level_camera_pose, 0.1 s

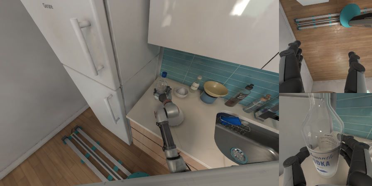R 172 538 543, -9 18 98, 100 0 10, 73, tips 0 -46 145, 23 43 147, 0 44 146, -23 43 147. L -535 268 41, 0 100 0, 71 0 -70, 126, tips 0 76 145, 23 -74 147, 0 -74 147, -23 -74 147. Base. Camera 674, 0 73 68, 100 0 0
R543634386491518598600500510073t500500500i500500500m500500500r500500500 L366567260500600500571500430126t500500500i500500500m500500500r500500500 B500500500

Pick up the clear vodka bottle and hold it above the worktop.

R545628383491517598600500510058t500535492i500480497m500479497r500479497
